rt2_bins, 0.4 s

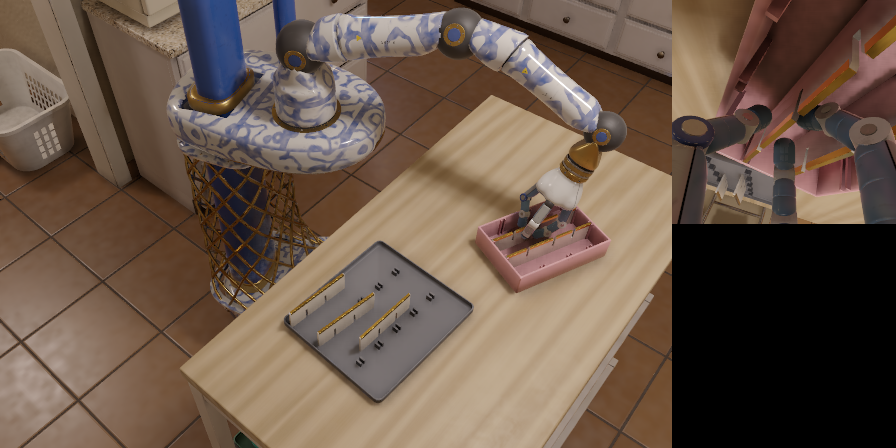R 611 -102 46, -31 -29 -91, 75 -66 -5, 22, tips 0 -19 146, 16 10 146, -17 10 146. Base. Camera 641 -1093 1085, -29 61 -74, 91 40 -2

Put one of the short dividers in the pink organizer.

0 126 125 163 130 127 128 216 128 128 128 128 128 128 128 128 128 128 128 128
